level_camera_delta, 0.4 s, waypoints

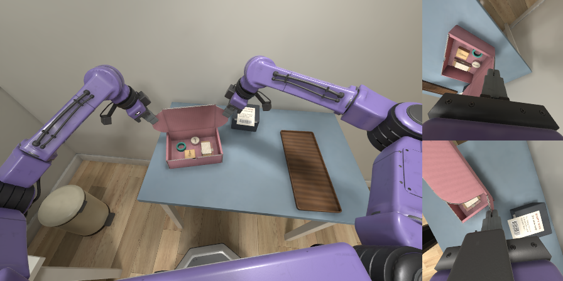R 61 462 479, -35 92 18, 31 -6 95, 2. L -213 461 444, 29 92 25, -52 -7 85, 2. Base. Head -8 53. Camera 634, 0 80 60, 100 0 0

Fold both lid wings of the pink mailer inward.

R485504472506566507498 L520505476507434494498 B500500500
